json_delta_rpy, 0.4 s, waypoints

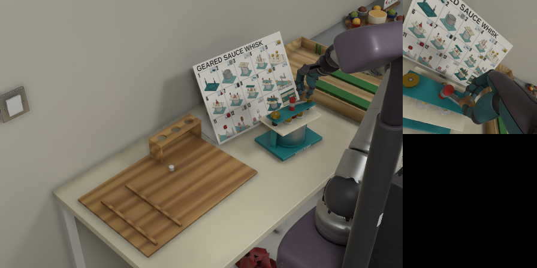R 505 -439 197, 1 0 -100, 95 -30 1, 12, tips 14 31 124, 24 59 125, 5 59 125, -10 43 55, -22 42 51. Base. Camera -365 906 1248, 57 -55 -62, -70 -71 -1

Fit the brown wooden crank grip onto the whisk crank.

{"arm": {"position": {"x": -24.4, "y": 17.3, "z": 0.7}, "grip": 0.00, "thumb": {"thumb_x": 0.5, "thumb_y": 14.2, "thumb_z": -4.2}, "index": {"index_x": -0.9, "index_y": -6.9, "index_z": -2.2}, "middle": {"middle_x": 0.0, "middle_y": -7.4, "middle_z": -3.4}, "ring": {"ring_x": -0.1, "ring_y": 0.2, "ring_z": -0.3}, "little": {"little_x": 0.4, "little_y": 0.0, "little_z": 0.0}}}
